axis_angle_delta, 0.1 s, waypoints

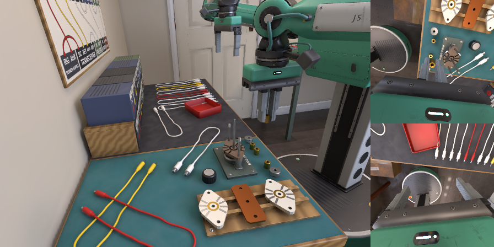R 444 -232 220, 0 0 -100, 0 -100 0, 110. L 601 154 133, 0 1 -100, 96 -29 -1, 13. Base. Camera 956 490 359, -35 -82 -46, -90 43 -7

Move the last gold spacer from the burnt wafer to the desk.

right position: 0.0 0.0 0.0; rotation: -0.53 -0.84 0.12 0.1
left position: 0.0 0.1 -7.7; rotation: -0.36 0.70 -0.62 0.3; gripper: 0.7
base: 0.1 -0.1 0.0
